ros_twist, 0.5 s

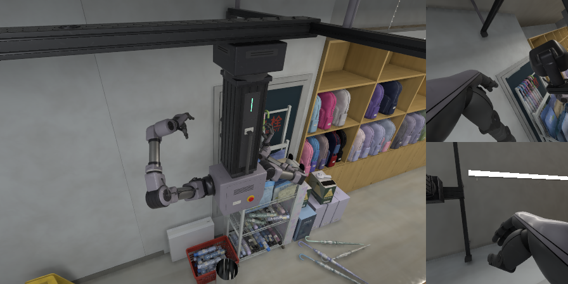R 392 -415 1705, 49 40 78, -52 -58 63, 25, tips 15 27 124, 22 67 125, 5 67 125, -13 67 122, -32 68 110. L 202 213 1924, 34 -47 -81, -69 46 -56, 96, tips 15 12 123, 26 -105 124, 5 -106 125, -16 -106 122, -40 -102 103. Base. Camera -911 521 2579, 78 -31 -55, -37 -93 1

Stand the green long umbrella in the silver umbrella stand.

right_twist: {linear: {x: 0.064, y: -0.042, z: -0.087}, angular: {x: 0.36, y: 0.43, z: 0.53}}
right_gripper: {position: 0.025}
right_thumb: {thumb_x: 0.000, thumb_y: 0.000, thumb_z: 0.000}
right_index: {index_x: 0.000, index_y: 0.000, index_z: 0.000}
right_middle: {middle_x: 0.000, middle_y: 0.000, middle_z: 0.000}
right_ring: {ring_x: 0.000, ring_y: 0.000, ring_z: 0.000}
right_little: {little_x: 0.000, little_y: 0.000, little_z: 0.000}
left_twist: {linear: {x: 0.000, y: 0.000, z: 0.000}, angular: {x: 0.00, y: 0.00, z: 0.00}}
left_gripper: {position: 0.096}
left_thumb: {thumb_x: 0.000, thumb_y: 0.000, thumb_z: 0.000}
left_index: {index_x: 0.000, index_y: 0.000, index_z: 0.000}
left_middle: {middle_x: 0.000, middle_y: 0.000, middle_z: 0.000}
left_ring: {ring_x: 0.000, ring_y: 0.000, ring_z: 0.000}
left_little: {little_x: 0.000, little_y: 0.000, little_z: 0.000}
cmd_vel: {linear: {x: 0.000, y: 0.000}, angular: {z: 0.000}}
